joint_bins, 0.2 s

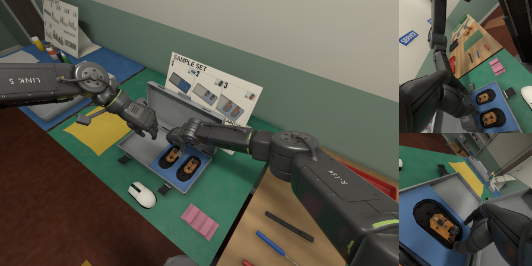R joints 61 5 -94 61 52 -34 13, 556 97 43, 9 -4 -99, 56 83 2, 26, tips 12 13 105, 12 66 106, 5 37 61, -8 34 53, -18 34 48. L joints 111 51 -126 107 -45 48 100, 451 152 253, 11 -4 -99, 30 96 0, 12, tips 13 -22 105, 13 -57 105, 5 -36 62, -8 -33 56, -18 -33 50. Torso joints 819. Base. Head 0 52. Camera 130 2 682, 61 0 -79, 0 -100 0

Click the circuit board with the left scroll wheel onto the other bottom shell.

128 129 128 133 121 124 136 68 128 132 128 128 122 128 128 128 129 128 128 129 128 128 129 128 128 128 128 128 128 128 38 128 128 128 128 128 128 128 128 128 128 128 128 128 128 128 128 128 128 128 128 128
